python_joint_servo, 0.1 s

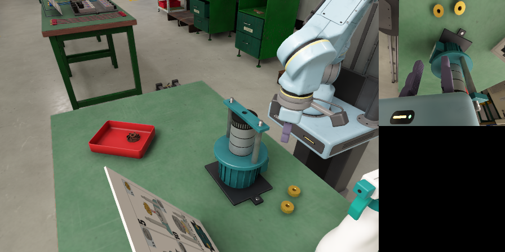R joints -52 32 -29 87 -6 78 50, 509 296 997, -1 0 -100, 79 61 -1, 36. Torso joints 452. Camera 901 626 1364, -33 -74 -58, -90 43 -2
arm.servo_j([-0.906, 0.554, -0.498, 1.520, -0.099, 1.355, 0.881])
arm.gripper.move(0.036)
torso.move(0.452)

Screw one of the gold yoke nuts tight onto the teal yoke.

arm.servo_j([-0.914, 0.602, -0.427, 1.559, -0.062, 1.233, 0.790])
